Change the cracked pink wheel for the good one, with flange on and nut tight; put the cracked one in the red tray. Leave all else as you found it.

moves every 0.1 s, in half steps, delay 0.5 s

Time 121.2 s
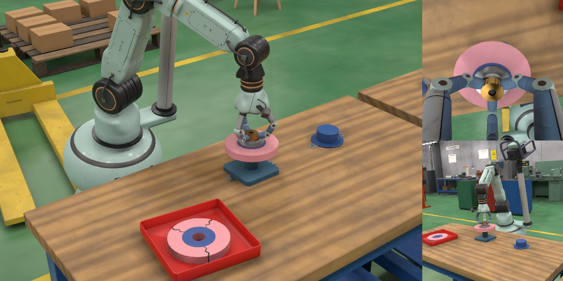C529 R524709632501600500402501521031t500476632i519512632m479512632e453617673

R499498502500480500500t500499500i501500500m499500500
R499498502499462502500t500497500i503502500m497502500
R500500500499434502500t500496500i503502500m497502500
R502500501500410500500
R500500500500400500500
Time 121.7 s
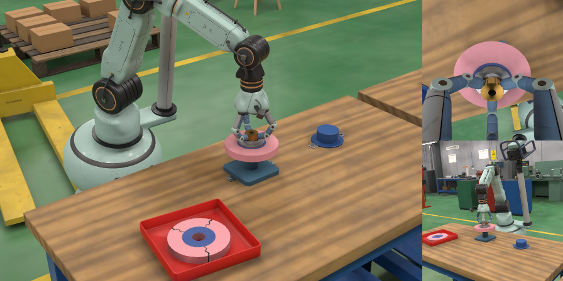C529 R524709632501600500405501530031t500476632i519512632m479511632e453617673

R500500500500398500500
R500500500500398500500i501500500
R500500500500398500500m500501500
R500500500500396500500
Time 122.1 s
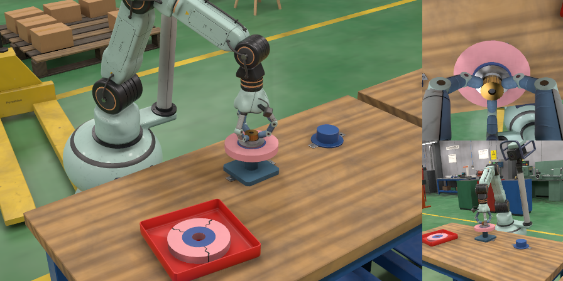C529 R524709632500600499400500500037t500473632i522513632m477512632e453617673

R500500500500400500500i501500500
R500500500500398500500
R500500500499398502500
R500500500499400502500
